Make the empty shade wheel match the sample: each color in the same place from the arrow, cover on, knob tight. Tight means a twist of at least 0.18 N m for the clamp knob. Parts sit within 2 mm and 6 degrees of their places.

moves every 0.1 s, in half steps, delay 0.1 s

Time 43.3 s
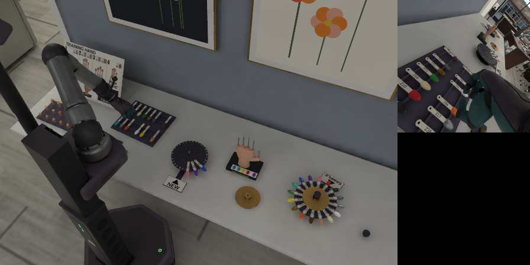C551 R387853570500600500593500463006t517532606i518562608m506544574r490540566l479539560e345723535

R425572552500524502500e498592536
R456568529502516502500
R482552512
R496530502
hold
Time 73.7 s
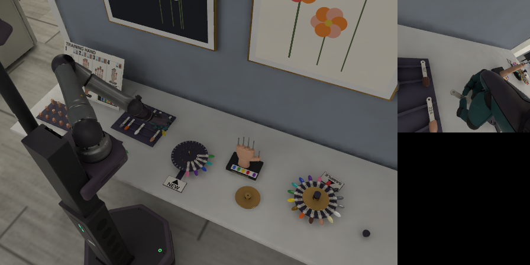C551 R440851542500600497595501532001t517535606i519556608m507544563r490542556l478542551e346743543

R601488449502410498500e622682541
R603494448502408498500e669654534
R603500446500408498500e695630519
R601504444500408498500e706612498
R601508444502410500500e706596478
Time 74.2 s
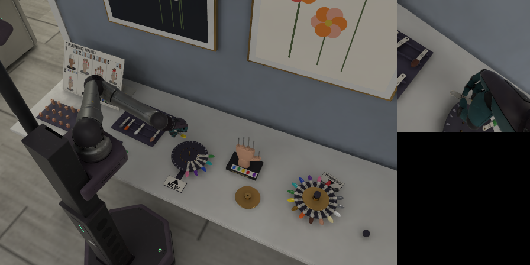C551 R461849533503600497556501583000t517535606i519556608m507544563r490542556l478542551e368779551

R602512442502410500500e700584457
R602520442502412500500e694556444
R598528441502412500500e684518441
R589536448502420500500e664490443
R576542457502432500500e637478446
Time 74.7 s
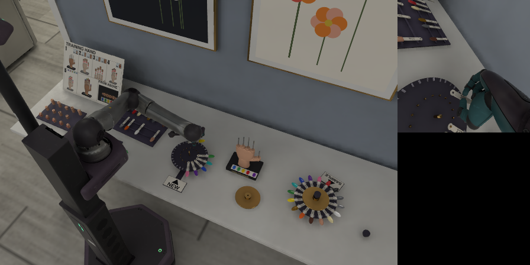C551 R481853521504600499495501600000t517535606i519556608m507544563r490542556l478542551e408794543

R554546470502454498500e595478459
R530546481502474498500e560480473
R511532491500488498500i501497498m500501499r499501500e527484489
Re511494495
hold
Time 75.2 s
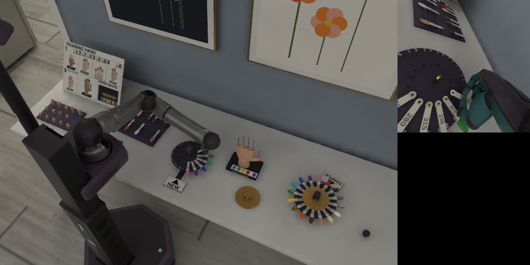C551 R490861516504600501468500595001t517535606i519556607m507545563r490543556l478542551e428790535

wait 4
R498500500
hold
hold
R498498500502508502500e505480505
R498498500502516502500e509466507
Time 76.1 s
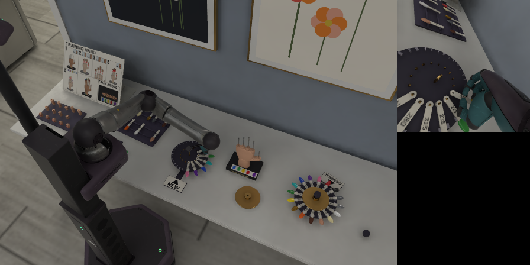C551 R490862516504600501468500595001t517535606i519556608m507545562r490543556l478542551e428790535

R498500500500518504500
R498502498500512502500t501506497i500496499
R498504498
R498504498500502500500
R498506500500502502500
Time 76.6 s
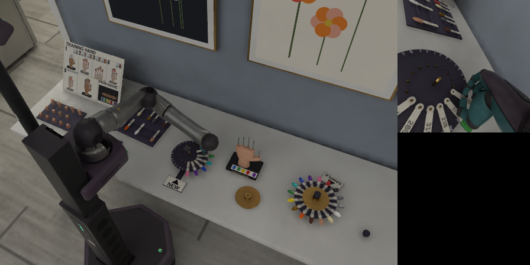C551 R490862516503600501477500597001t518535606i518557609m507545562r490543556l478542551e429786536

R498510500
R500512500499500506500
R500512498497500506500
hold
hold
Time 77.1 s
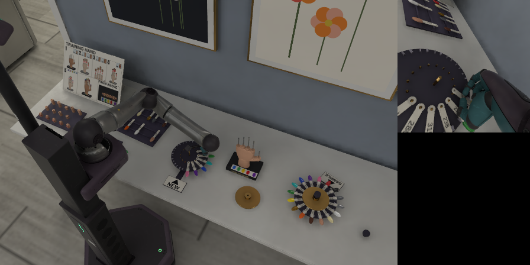C551 R490864516500600500477500597000t518536605i518557609m507545562r490543556l478542551e430786535

R498502498500500502500t500503500
Ri501495497
hold
hold
R498486500
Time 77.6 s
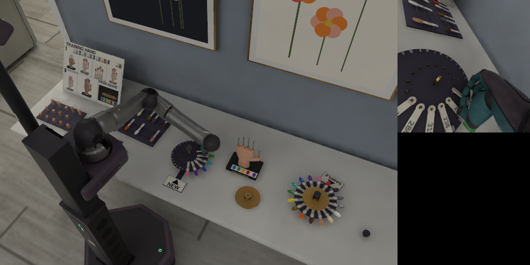C551 R490864516499600500477500597000t518537605i518557608m507545562r490543556l478542551e430787535

R496468502500502500500
R481446510500516498500
R459432519500534496500
R432436532500556496500
R412446544500572496500e370428575
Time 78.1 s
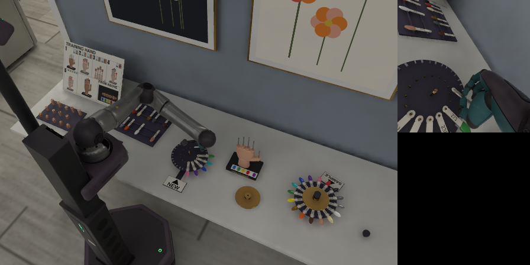C551 R487856518500600500489500599000t518537605i518557609m507545562r490543556l478542551e427782538

R400460549498582496500t499502499i501494496e345424570
R393470552499586494500e320422559
R391478550499586494500e304418543
R391486550496588496500e290414521
R393492550496588496500e289404497
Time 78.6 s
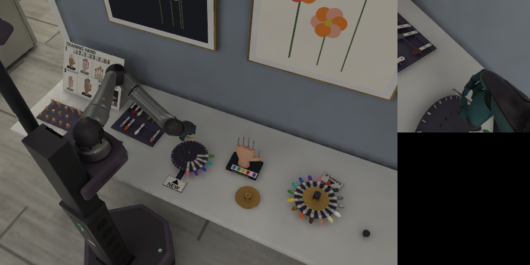C551 R466849529503600499546499589000t518537605i518557609m507545562r490543556l478542551e395766552

R393496552495588495500e294394472
R393500552495588495500e323382451
R395504552494588497500e366372440
R397508552494588497500
R397512554492588497500
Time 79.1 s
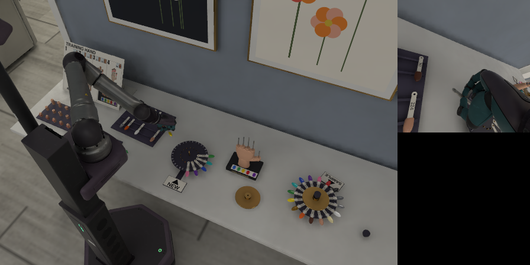C551 R444849540503600494590500544000t518537605i518556608m507545562r490543556l478542551e356744548

R397518556492586497500
R397524556492586499500
R399534556494586501500
R401544555494584501500t500502501i501494496
R414562546494574503500
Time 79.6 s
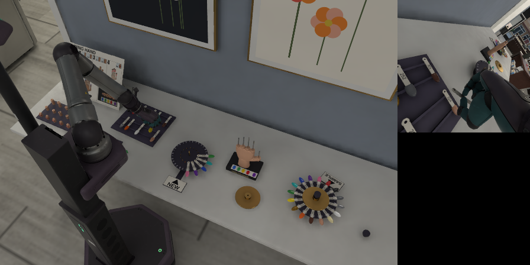C551 R423854551498599489598500483000t517537605i518556608m507545562r490543556l478542551e354726541

R431576538496560504500
R459576525498538504500
R480566514500520502500t501504498i501497499
R494544503
R500526500t500504501i500500503m499498512r501497510l501497509
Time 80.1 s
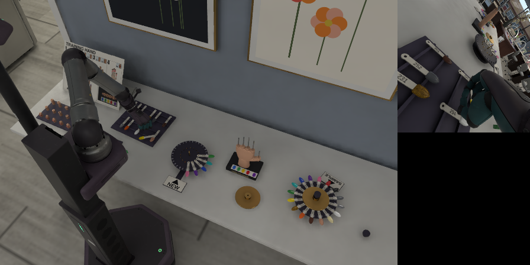C551 R411868557493599488587500451000t518539606i520551605m507545562r490543556l478542551e357738546

R502512500
Rt500504500r500498508
R502502498t500502498i500497499r500500502l500500501
Rt501505497i501494497m500500498r500501498l500500498
Rt501506496m501500497r500500497l501500497
Rm501500497r500500497
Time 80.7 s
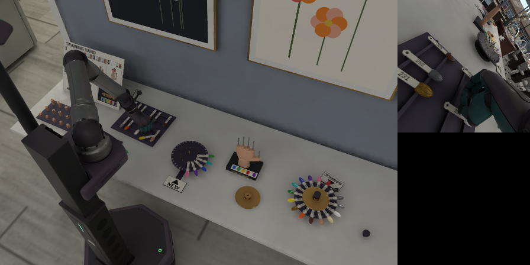C551 R411871557493599488587500451000t517540607i520551608m506543573r490540565l479539559e358741547

R500498498m500500497r500500497l501501497
Rm500500497r500500497
Rm500500497r500500497l500500498
Rt501505497l500500498
Rt501502498i500499498m500500501r499500500l501500500
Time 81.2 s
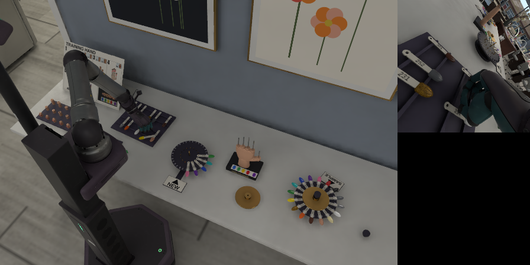C551 R411871557493599488587500451000t517541607i520551608m506543569r490540561l479540555e358741547

Rt500495500i498506499m500500504r500500502l500500502
Rt500491501i498511500m500500506r500501505l500499505
Rt500491502i498511501r500501504
Rt500494500r500501503l500500503
Rt500498499r500500502
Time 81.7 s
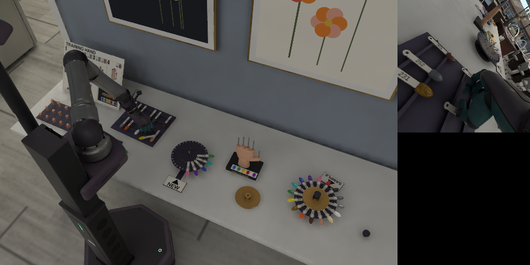C551 R411870557493599488587500451006t517532608i518562608m507543573r490541564l479539558e358741547

Rl500500501
Rr500499501
R500496498
R500490498
R500480498
R500472496
R500476496
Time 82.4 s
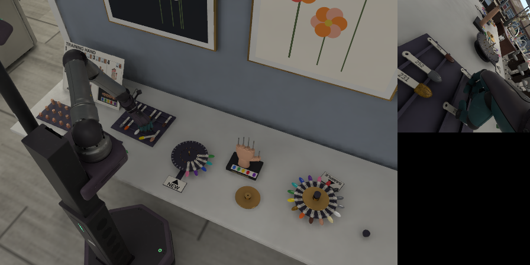C551 R411869558493599488587500451007t517531606i518563608m507543574r490540566l479539560e358740547

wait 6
R502498498
hold
hold
R502498496506500497500t500502499i500498499
R502496496513500491500t501504498i501496498m500500498r500500497l500501498
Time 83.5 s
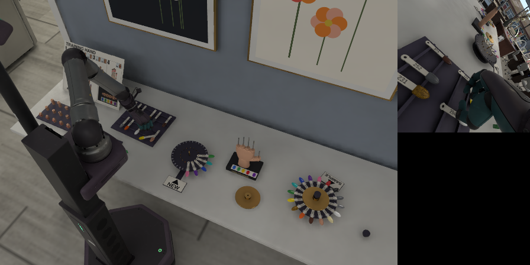C551 R411866557493599488587500451007t517531606i518563608m507543574r490540566l479539560e358737546

R502500496520500488500t500501499i500498499m500501500r500500499l501500500
R500502496520500488500t500499501i500500501m500500501r500500501
R500504496515500492500l500500501
hold
hold
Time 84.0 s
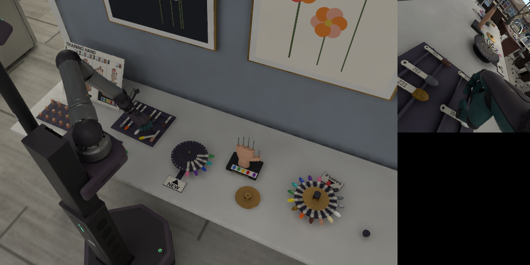C551 R412867558500600499587500451005t518532606i518561608m507543574r490540566l479539560e351738544

hold
hold
R503490494502510500500e512490501
R503484488504520498500e516486502
R507480479507542495500
R509482471509562491500
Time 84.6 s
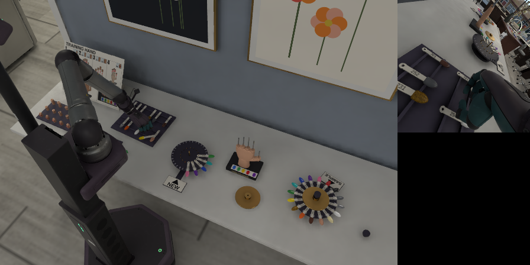C551 R412866557500600501585500447006t518532607i518562608m507543574r490540566l479539560e352737544

R513484461512584487500
R515488457512598483500
R513492457510600481500
R513496461508592483500
R509500471506570487500
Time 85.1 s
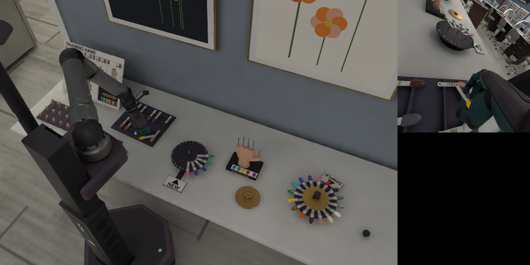C551 R415863550512599505542499409006t518532607i518562608m507543574r490540566l479539560e356737546

R507502479503550490500
R504502486
R503502492500512498500
hold
hold
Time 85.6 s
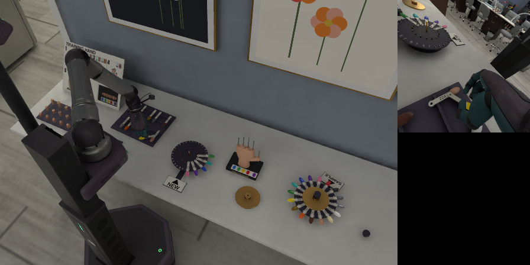C551 R416863546521598502508500400006t518532607i518562608m507543574r490540566l479539560e360739548

hold
R500506496500498502500
R503512494500496502500
R503522494
R502528496500496500500
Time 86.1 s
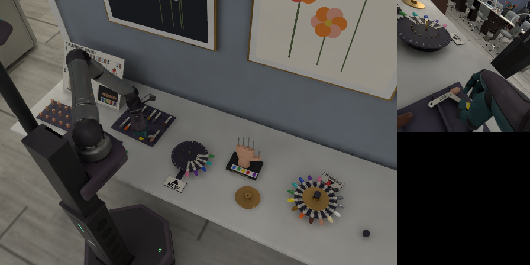C551 R417865546520598502509500400006t518532607i518562608m507543574r490540566l479539560e361740548

R500528498
R500526498
R500518498
R500512496
R500506498
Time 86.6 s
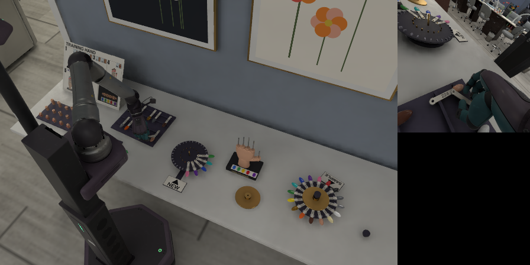C551 R417870546520598502510500401006t518532607i518562608m507543574r490540566l479539560e361745549

hold
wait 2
Rt500505500i500495500
hold
Ri501495500
Rt500502500i501495500
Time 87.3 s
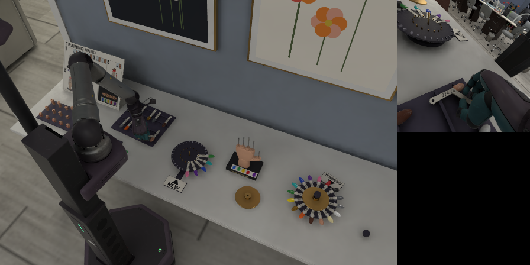C551 R417871546520598502510500401000t518535607i518558608m507543574r490540566l479539560e361746549

Rt500499498i500498498r500500499
Rt501502497i501496496m500500497r500500497l500500498
Rl501500497
Rt501505498i501496498m500500497r500500497
R500496496t500505498i500496499m500500497r500500497l501501497
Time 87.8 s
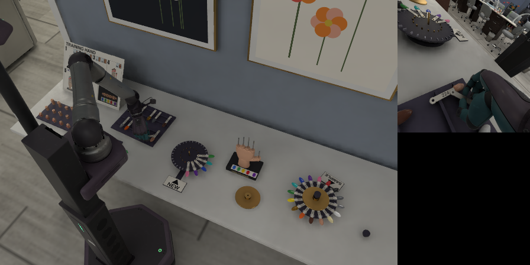C551 R417871546520598502510500401000t518534606i519556607m507543572r490540564l479539558e361746549

R500484498500498500500m500500497
R502472500500492502500m500500497r500500497l500500498
R505470507499466508500m500500497r500500497l500500498
R509478513496438514500
R512488522494410517500m500500497r499501497l500501498e481474488
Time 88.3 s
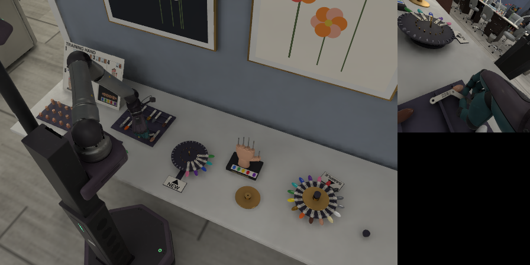C551 R417867546518598503516500401000t518534606i519556608m507543567r491540560l479540554e360743548

R513494528490396519500
R513498530488394519500
R511502527486402516500m500501498r500501499l500501499
R508514519489428511500
R505524513493454505500
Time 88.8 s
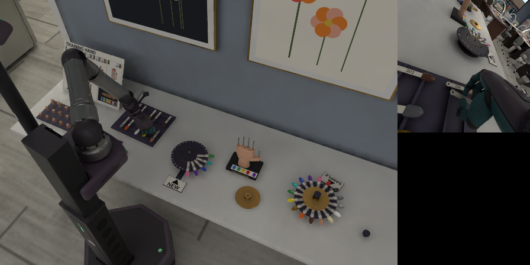C551 R419866552502600503575500434000t518534606i519556608m507544564r490541557l478541552e357738546

R502524504m500501499r500501499l500500499
R500518500
R500508498
hold
hold
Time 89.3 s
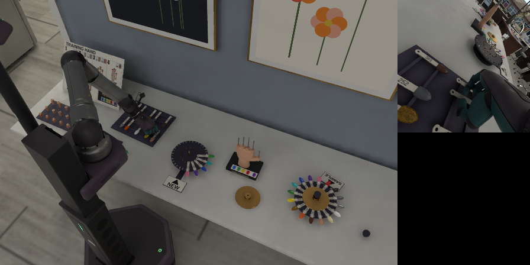C551 R419870554500600500587500450001t518534606i519556608m507545562r490542556l478542551e355741547

hold
Rt500502499i500498499
R500500496t501500500i500499500
Rt500498500i500502500
Rt500495501i499505500
R500500498t499496500i499507500m500500501r500500501l500500501
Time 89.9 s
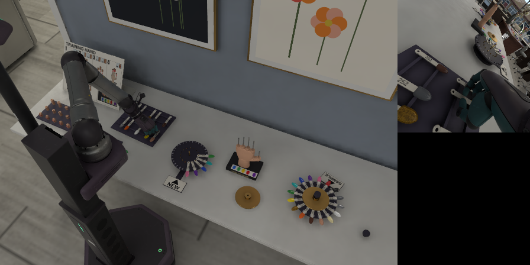C551 R419871553500600500587500450002t518534606i519556608m507545562r490542556l478542551e355742547

Rt500499500m500499505r500500503l500499504
Rm500498507r500499503l500499503
Rm500498508r500498506l501498505
R500496498m500500506r500499504l500500503
R500492498m499501504l500500503
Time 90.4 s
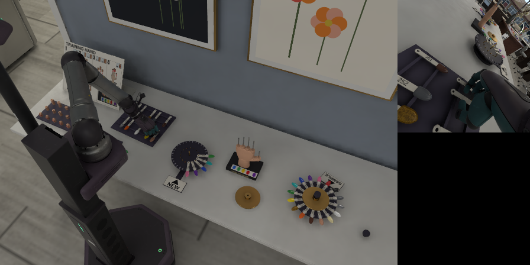C551 R419871553500600500587500450007t518531606i518563608m507543569r490541560l478540555e355742547

R500484498m499501503r500500502l500500502
R500476498m500500502r500500502
R500474496r500500502
Rr500500502l501500501
hold
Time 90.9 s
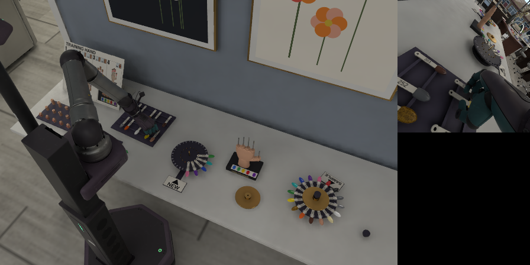C551 R419868553500600500587500450007t518531606i518564608m506543574r490541564l478540558e355739546

hold
R502498498r500500501l500499501
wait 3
R500484500t500502499i501498499r500500499
R500470500t500504498i501495498m500500497r500500497l501500498
R502458504t500501499i500498499m499500500r500500499l501500500
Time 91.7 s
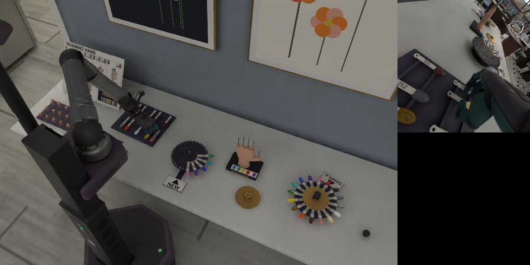C551 R419866553500600500587500450007t518532606i518563608m507543574r490540566l478539560e355738546

R503458508t500499501i500500501m500500501r500500501
R503470508l500500501
R504484504500498500500
hold
hold
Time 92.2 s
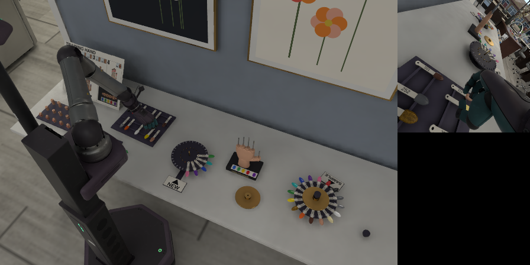C551 R420859555500600500587500450006t518532606i518562608m507543574r490540566l479539560e355732544

R500498498
hold
Rt500499501i499502502
Rt500494508i497510511
Rt501480517i497526517
Rt500464516i497535513
Rt499465508i500529504
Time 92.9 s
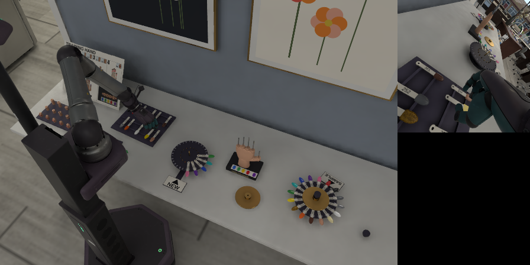C551 R420859555500600500587500451029t519519620i515582624m507543574r490540566l479539560e355732544

Rt498479500
Rt497491498i501507498
Rt498496499
Ri500502499
hold
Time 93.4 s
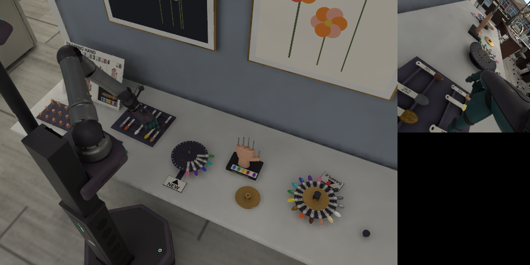C551 R420859555500600500587500451071t515489623i515606624m507543574r490540566l479539560e355732544

Rt500515501i500489502
Ri500482502
Rt500513500i500484501
Rt500511500i500489500
Rt500513500i500489500
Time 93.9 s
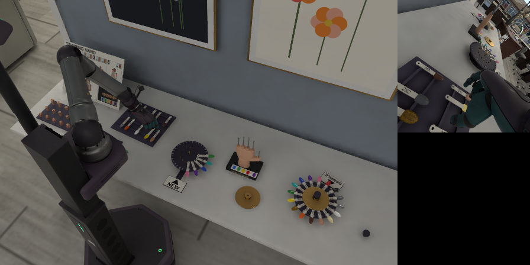C551 R420859555500600500587500451046t515504624i515588626m507543574r490540566l479539560e355732544

Rt500514500i500488500
Rt500511500i500488500
Rt500509500i500488500
Rt500508500i500492500
Rt500508500i500494500
